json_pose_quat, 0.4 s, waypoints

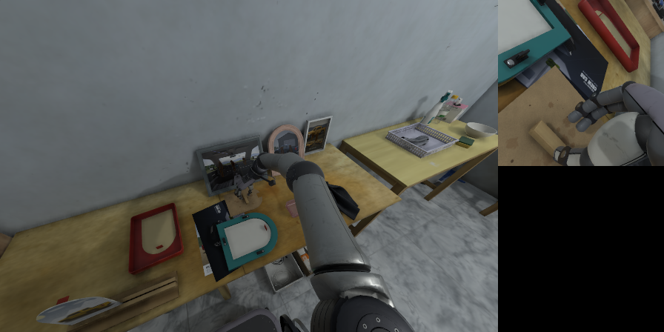R 569 -187 43, -1 0 -100, 0 100 0, 26, tips 12 20 105, 20 59 105, 6 59 105, -8 34 56. Base. Head -22 44. Camera 129 -32 682, 67 -27 -69, -37 -93 0
{"arm": {"position": [0.569, -0.187, 0.043], "rotation": [0.003, -0.001, -1.000, -0.002], "gripper": 0.026, "thumb": [0.012, 0.020, 0.105], "index": [0.020, 0.059, 0.105], "middle": [0.006, 0.059, 0.105], "ring": [-0.008, 0.034, 0.056]}, "base": [0.000, 0.000, 0.000], "head": [-0.380, 0.765]}

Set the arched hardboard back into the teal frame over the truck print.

{"arm": {"position": [0.572, -0.189, 0.018], "rotation": [-0.001, -0.001, -1.000, -0.002], "gripper": 0.027, "thumb": [0.012, 0.020, 0.104], "ring": [-0.008, 0.034, 0.055]}, "head": [-0.377, 0.765]}
